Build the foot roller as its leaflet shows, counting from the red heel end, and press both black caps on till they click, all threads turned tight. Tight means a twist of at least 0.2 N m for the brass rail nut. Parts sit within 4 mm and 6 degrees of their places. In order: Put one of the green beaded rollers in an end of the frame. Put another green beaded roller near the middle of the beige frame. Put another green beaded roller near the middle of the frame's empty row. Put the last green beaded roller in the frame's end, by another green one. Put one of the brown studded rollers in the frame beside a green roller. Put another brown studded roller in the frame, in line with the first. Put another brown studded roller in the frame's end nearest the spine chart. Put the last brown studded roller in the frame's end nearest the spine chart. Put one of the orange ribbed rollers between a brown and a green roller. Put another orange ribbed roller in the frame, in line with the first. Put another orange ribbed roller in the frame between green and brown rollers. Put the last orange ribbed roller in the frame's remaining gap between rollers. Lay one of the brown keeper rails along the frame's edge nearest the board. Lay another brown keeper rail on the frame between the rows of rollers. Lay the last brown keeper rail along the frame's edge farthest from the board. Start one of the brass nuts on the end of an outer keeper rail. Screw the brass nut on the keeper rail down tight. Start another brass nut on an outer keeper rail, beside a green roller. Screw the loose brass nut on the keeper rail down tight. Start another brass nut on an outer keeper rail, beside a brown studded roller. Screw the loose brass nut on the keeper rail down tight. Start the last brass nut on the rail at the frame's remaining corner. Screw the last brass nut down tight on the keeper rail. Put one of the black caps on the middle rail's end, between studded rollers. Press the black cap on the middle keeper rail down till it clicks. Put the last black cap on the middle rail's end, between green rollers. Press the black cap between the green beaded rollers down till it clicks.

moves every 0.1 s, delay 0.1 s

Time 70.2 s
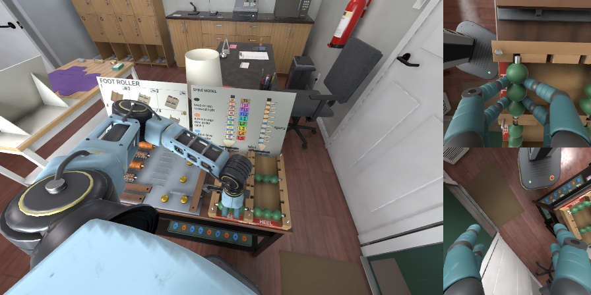C548 R603576246500600500426500567112t519434631i519566631m481566631r481434631e618549176 L512642303500600500514500599019t518517630i519482630m481481631r481516631e444572333 E533549

hold
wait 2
Lt501494498i499511496m499512495r499489496
Lt500498500i500504499m500504499r500496499
Lt500501500i500499500m500499500r500501500
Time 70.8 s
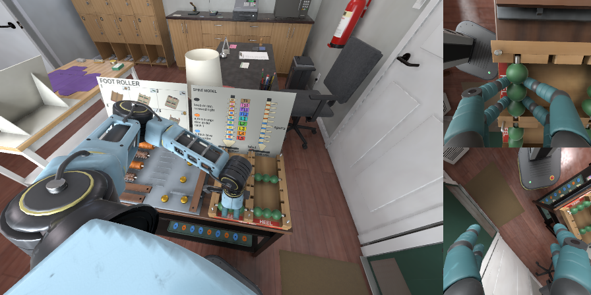C548 R603576246500600500426500567112t519434631i519566631m481566631r481434631e618549176 L512643303500600500514500599019t518517630i519482630m481481631r481516631e444572333 E533549

L499497500t500503500i500497500m500497500r500503500
L499489500t500505500i500495500m500495500r500505500
L498478501t500507500i500493500m500493500r500509500
L493467507i500495500m500496500r500507500
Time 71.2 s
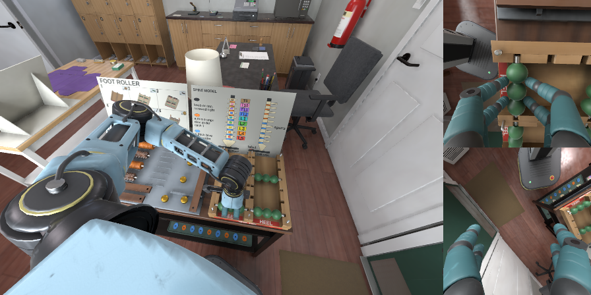C548 R603576246500600500426500567112t519434631i519566631m481566631r481434631e618549176 L512641304500600500514500599027t518521631i519478631m481477631r481520631e443570333 E533549

L486461516
L475470529
L465483540
L455494544
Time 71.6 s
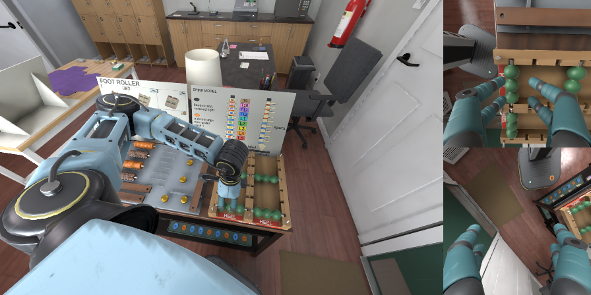C548 R603576246500600500426500567112t519434631i519566631m481566631r481434631e618549176 L507630310500600500515500599035t518526631i519474631m481474631r481526631e431565331 E533549

L449498543
L445499539
L442500534
L439500528
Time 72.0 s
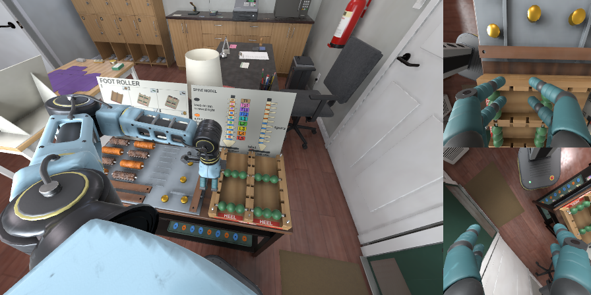C548 R603576246500600500426500567112t519434631i519566631m481566631r481434631e619549176 L488629326501600500515500599036t518526631i519474631m481474631r481526631e412561320 E533549

L436500522
L434499516
L433499512e463489446
L433499508e468491444
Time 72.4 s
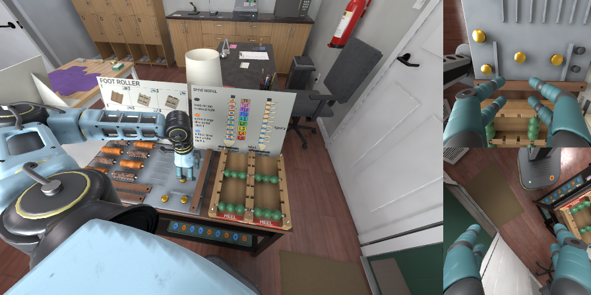C548 R603576246500600500426500567112t519434631i519566631m481566631r481434631e619549176 L466629333501600500515500599036t518526631i519474631m481474631r481526631e398556302 E533549

L433500506e475493444
L433500505
L433500504
L433499504500501501500
